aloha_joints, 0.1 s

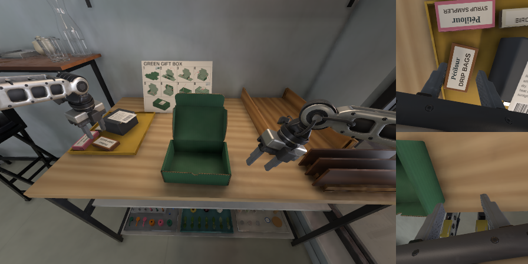R joints 90 66 -97 117 -81 67 -128, 388 -201 88, 2 34 -94, -6 -94 -35, 60. L joints 102 47 -118 62 97 -76 83, 555 429 88, 6 16 -98, 94 -35 0, 50. Torso joints 384. Base. Head 0 40. Camera 125 0 447, 76 0 -64, 0 -100 0
[1.781, 0.825, -2.068, 1.081, 1.686, -1.320, 1.443, 0.45, 1.572, 1.146, -1.693, 2.047, -1.414, 1.175, -2.229, 0.55, 0.384, 0.000, 0.000, 0.000, -0.001, 0.700]

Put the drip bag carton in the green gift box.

[1.778, 0.825, -2.067, 1.080, 1.685, -1.317, 1.443, 0.45, 1.572, 1.146, -1.694, 2.047, -1.414, 1.175, -2.228, 0.55, 0.384, 0.000, 0.000, 0.000, 0.001, 0.699]
